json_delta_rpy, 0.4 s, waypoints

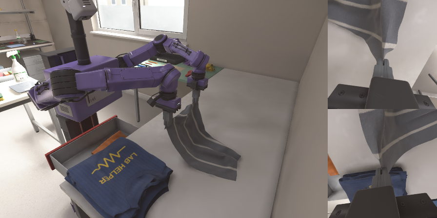R 551 -40 972, 0 1 -100, 99 -12 0, 3. L 582 218 972, 0 0 -100, -99 12 0, 3. Base. Camera 843 -617 1416, -41 76 -50, 88 48 0

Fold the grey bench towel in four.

{"right": {"position": {"x": 33.2, "y": -13.4, "z": 69.2}, "rotation": {"roll": -0.5, "pitch": 0.0, "yaw": -0.4}, "grip": 0.00}, "left": {"position": {"x": 35.1, "y": -12.6, "z": 69.5}, "rotation": {"roll": 0.0, "pitch": 0.0, "yaw": -0.4}, "grip": 0.01}}
